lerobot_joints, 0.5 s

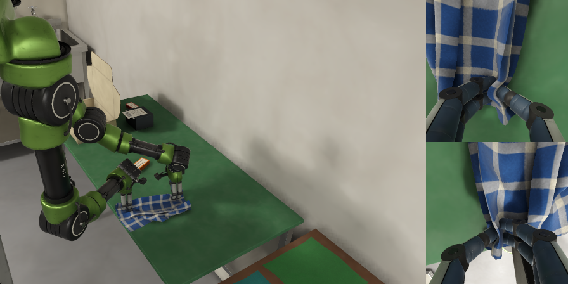R joints -36 -3 89 33 -54 127, 389 69 24, 2 6 -100, -22 -97 -6, 0, tips 0 -5 145, 12 11 146, -12 12 146. L joints -28 33 40 -36 -83 -68, 589 20 25, 0 -6 -100, 24 97 -6, 0, tips 0 4 144, 12 -9 146, -12 -8 146. Torso joints 794. Base. Camera -82 -1055 1071, 53 67 -52, 81 -57 9
{"right_j1.pos": -36.0, "right_j2.pos": -3.4, "right_j3.pos": 88.6, "right_j4.pos": 33.5, "right_j5.pos": -54.4, "right_j6.pos": 126.5, "right_grip.pos": 0, "right_thumb_x.pos": 0.0, "right_thumb_y.pos": -4.9, "right_thumb_z.pos": 145.1, "right_index_x.pos": 11.5, "right_index_y.pos": 10.7, "right_index_z.pos": 146.1, "right_middle_x.pos": -11.5, "right_middle_y.pos": 12.2, "right_middle_z.pos": 145.9, "left_j1.pos": -27.5, "left_j2.pos": 32.9, "left_j3.pos": 39.6, "left_j4.pos": -35.9, "left_j5.pos": -83.0, "left_j6.pos": -68.0, "left_grip.pos": 0, "left_thumb_x.pos": 0.0, "left_thumb_y.pos": 4.3, "left_thumb_z.pos": 144.0, "left_index_x.pos": 11.5, "left_index_y.pos": -8.5, "left_index_z.pos": 145.6, "left_middle_x.pos": -11.5, "left_middle_y.pos": -7.8, "left_middle_z.pos": 146.3, "t1.pos": 794.4, "forward.pos": 0.0, "left.pos": 0.0, "turn_left.pos": 0.0}

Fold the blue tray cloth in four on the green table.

{"right_j1.pos": -29.5, "right_j2.pos": -9.6, "right_j3.pos": 100.3, "right_j4.pos": 44.9, "right_j5.pos": -56.7, "right_j6.pos": 116.2, "right_grip.pos": 0, "right_thumb_x.pos": 0.0, "right_thumb_y.pos": 22.9, "right_thumb_z.pos": 126.0, "right_index_x.pos": 11.5, "right_index_y.pos": -11.8, "right_index_z.pos": 135.0, "right_middle_x.pos": -11.5, "right_middle_y.pos": -9.6, "right_middle_z.pos": 135.7, "left_j1.pos": -23.8, "left_j2.pos": 24.9, "left_j3.pos": 63.0, "left_j4.pos": -26.2, "left_j5.pos": -89.7, "left_j6.pos": -74.5, "left_grip.pos": 0, "left_thumb_x.pos": 0.0, "left_thumb_y.pos": -21.1, "left_thumb_z.pos": 127.6, "left_index_x.pos": 11.5, "left_index_y.pos": 11.7, "left_index_z.pos": 135.4, "left_middle_x.pos": -11.5, "left_middle_y.pos": 13.8, "left_middle_z.pos": 134.8, "t1.pos": 794.8, "forward.pos": 0.0, "left.pos": 0.1, "turn_left.pos": 0.0}
